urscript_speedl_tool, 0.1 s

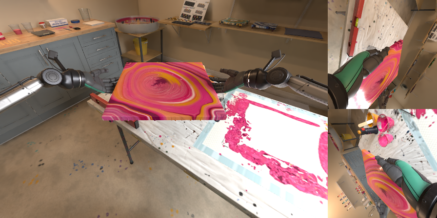R 192 266 508, -85 -14 51, 12 90 43, 15, tips 69 88 87, 30 114 118, 5 122 125, -19 114 119, -42 98 103. L -188 268 508, 85 -14 50, 11 -89 -43, 16, tips 69 -87 87, 30 -114 118, 6 -122 125, -19 -115 119, -42 -97 103. Base. Head 0 38. Camera 489, 0 68 73, 100 0 0

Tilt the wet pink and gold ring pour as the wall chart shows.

speedl(in_tool([0.000, 0.000, 0.000, 0.00, 0.00, 0.00]), a=5) # right
rq_move(219) # right
set_thumb([0.000, 0.000, 0.000]) # right
set_index([0.000, 0.000, 0.000]) # right
set_middle([0.000, 0.000, 0.000]) # right
set_ring([0.000, 0.000, 0.000]) # right
set_little([0.000, 0.000, 0.000]) # right
speedl(in_tool([0.000, 0.000, 0.000, 0.00, 0.00, 0.00]), a=5) # left
rq_move(218) # left
set_thumb([0.000, 0.000, 0.000]) # left
set_index([0.000, 0.000, 0.000]) # left
set_middle([0.000, 0.000, 0.000]) # left
set_ring([0.000, 0.000, 0.000]) # left
set_little([0.000, 0.000, 0.000]) # left
set_base([-0.015, 0.034, 0.13])
set_head([0.00, 0.00])
